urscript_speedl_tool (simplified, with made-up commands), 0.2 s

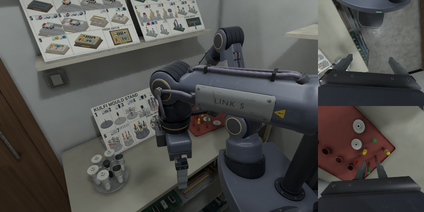R 202 584 924, 0 100 -1, -37 -1 -93, 31. L 16 351 296, 0 100 0, 11 0 -99, 110. Base. Camera 727, -4 51 86, 100 9 0

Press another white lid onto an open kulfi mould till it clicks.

right: speedl(in_tool([0.155, -0.199, 0.088, 0.03, -0.03, -0.19]), a=5)
right: rq_move(183)
left: speedl(in_tool([0.000, 0.000, 0.000, 0.00, 0.00, 0.00]), a=5)
left: rq_move(0)
set_base([0.000, 0.000, 0.00])
